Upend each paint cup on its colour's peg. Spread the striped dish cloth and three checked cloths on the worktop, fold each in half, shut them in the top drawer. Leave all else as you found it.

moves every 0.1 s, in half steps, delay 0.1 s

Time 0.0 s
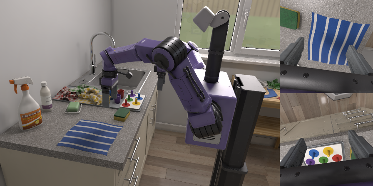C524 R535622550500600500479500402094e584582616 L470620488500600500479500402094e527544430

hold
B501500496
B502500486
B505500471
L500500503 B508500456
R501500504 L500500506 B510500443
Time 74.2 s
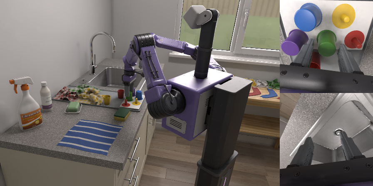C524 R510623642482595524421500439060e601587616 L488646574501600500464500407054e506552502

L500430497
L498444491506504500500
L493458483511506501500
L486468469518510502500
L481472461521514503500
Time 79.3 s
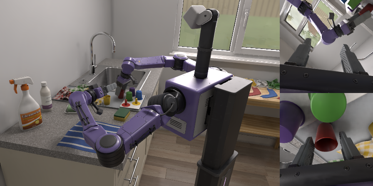C524 R472652587474595515451500413054e567599603 L466613522554500584425545548066e481623405

R500500500500500500497
R500500500
R500500500500500500497
hold
R500500500500500500497
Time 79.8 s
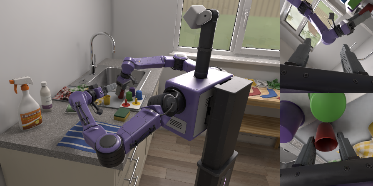C524 R472652587474595515451500413048e567599603 L466613522554500584425545548066e481623405

hold
R500500500500500500497
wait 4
R500486500
R500470500
R500448500
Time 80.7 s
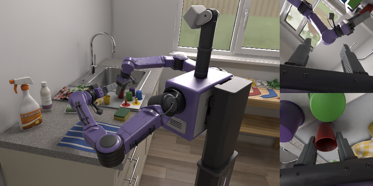C524 R472651587474596515451500413044e567599602 L466613522554500584425545548066e481623405

R500434500
R501426501
R501424501
R501430501
R501438499497500500500
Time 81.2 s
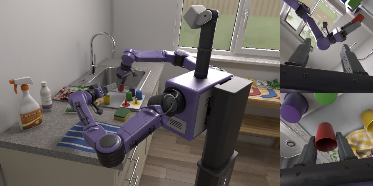C524 R472637587474595515451500413044e567592601 L466613522554500584425545548066e481623405

R503456495493502501500
R503470492487504503500e505504506
R505480488480506507500
R508486485475506508500
R511486482471508510500
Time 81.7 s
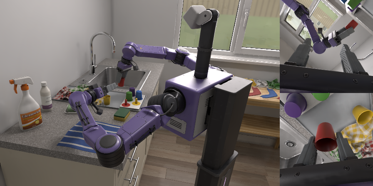C524 R472629586472596508449492414044e568589601 L466613522554500584425545548066e481623405

R511486479470508508500
R511486477465508509500
R513488475464508511500
R513488472462510512500
R514486474461512510500
